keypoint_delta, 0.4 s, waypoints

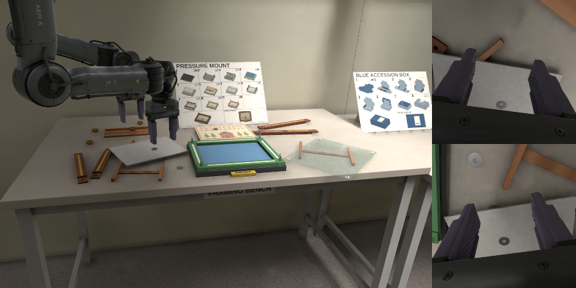R -160 383 1012, 0 100 0, -81 0 -58, 60. L -309 382 1219, 0 100 0, 81 0 59, 61. Base. Camera 485, 1 37 93, 100 -3 0

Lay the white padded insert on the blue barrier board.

R495582510487499519486499520 L512583489513499481512498482 B500500500
